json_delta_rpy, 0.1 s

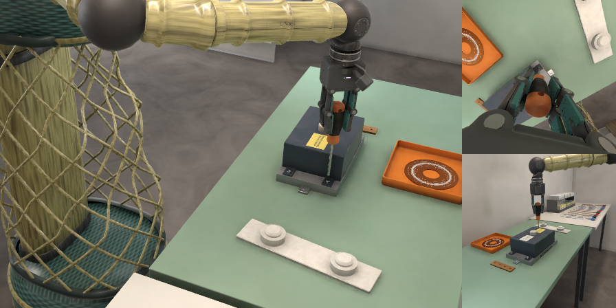R 832 -152 1013, 0 0 -100, -80 -60 0, 31. Camera 1088 -1362 1701, -32 78 -54, 92 40 3

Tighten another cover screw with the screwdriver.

{"arm": {"position": {"x": 0.0, "y": 0.0, "z": -0.5}, "rotation": {"roll": 0.0, "pitch": 0.0, "yaw": 10.4}, "grip": 0.19}}
